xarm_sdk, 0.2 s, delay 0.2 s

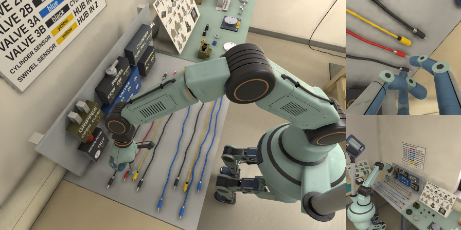R 539 304 68, -1 31 -95, -2 95 31, 31, tips 0 29 102, 18 11 147, -18 11 147. Base. Camera 312 435 787, 17 -49 -86, -94 -34 1
arm.set_servo_cartesian([538.6, 303.8, 67.5, 161.7, -0.3, -178.8])
arm.set_gripper_position(188)
arm.move_thumb(0.0, 28.8, 102.4)
arm.move_index(18.4, 10.6, 146.7)
arm.move_middle(-18.4, 10.5, 146.6)
base.move(0.0, 0.0, 0.0)

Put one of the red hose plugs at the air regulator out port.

arm.set_servo_cartesian([540.8, 304.2, 59.3, 161.5, 0.2, -179.3])
arm.set_gripper_position(185)
arm.move_index(18.8, 10.9, 147.1)
arm.move_middle(-18.8, 10.9, 147.1)
base.move(0.1, 0.0, 0.0)
